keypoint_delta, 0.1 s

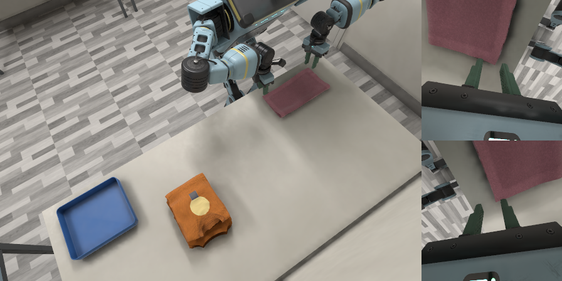R 179 949 707, 12 99 -8, 40 -12 -91, 34. L 421 950 848, 3 99 -15, -59 14 79, 34. Base. Camera 999, -6 90 43, 100 7 0

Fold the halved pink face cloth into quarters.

R510482491499499509485504504 L509482493491499503504504514 B500500500
